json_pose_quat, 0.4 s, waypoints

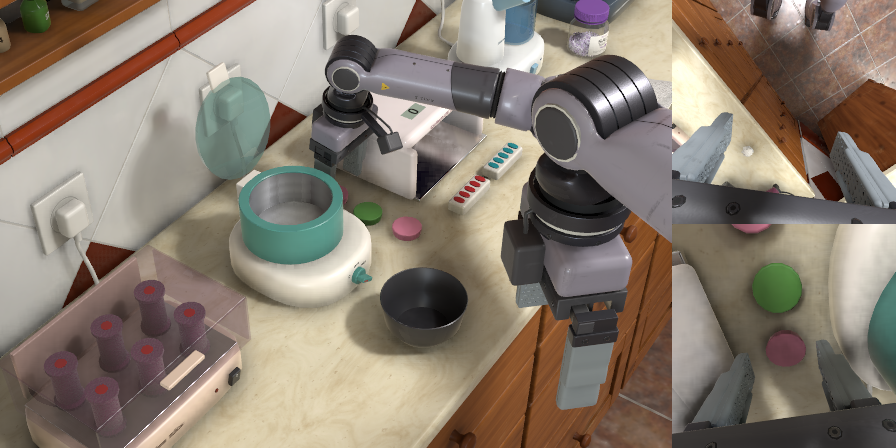R 411 -681 45, 9 -11 -99, 72 70 -1, 60. L 342 0 411, 0 0 -100, 0 100 0, 94. Camera 577 515 1003, -10 -75 -66, -99 15 -2
{"right": {"position": [0.411, -0.681, 0.045], "rotation": [0.064, 0.387, 0.919, -0.035], "gripper": 0.060}, "left": {"position": [0.342, 0.000, 0.411], "rotation": [0.000, 0.001, -1.000, 0.001], "gripper": 0.094}}

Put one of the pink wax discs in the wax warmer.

{"right": {"position": [0.411, -0.679, 0.017], "rotation": [0.064, 0.387, 0.919, -0.034]}}
